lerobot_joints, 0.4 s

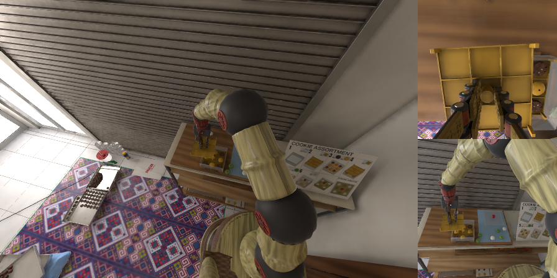R joints -32 27 28 84 -1 45 35, 535 300 130, -4 -3 -100, -4 -100 3, 18. Torso joints 301. Base. Camera 36 184 945, 56 9 -83, 15 -99 -1
{"j1.pos": -31.6, "j2.pos": 26.9, "j3.pos": 28.2, "j4.pos": 83.8, "j5.pos": -0.8, "j6.pos": 44.6, "j7.pos": 34.6, "grip.pos": 14, "t1.pos": 301.4, "forward.pos": 0.0, "left.pos": 0.0, "turn_left.pos": 0.0}

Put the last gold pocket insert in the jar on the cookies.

{"j1.pos": -27.8, "j2.pos": 21.0, "j3.pos": 31.3, "j4.pos": 91.7, "j5.pos": -1.7, "j6.pos": 41.6, "j7.pos": 34.5, "grip.pos": 7, "t1.pos": 301.4, "forward.pos": 0.1, "left.pos": 0.1, "turn_left.pos": 0.0}
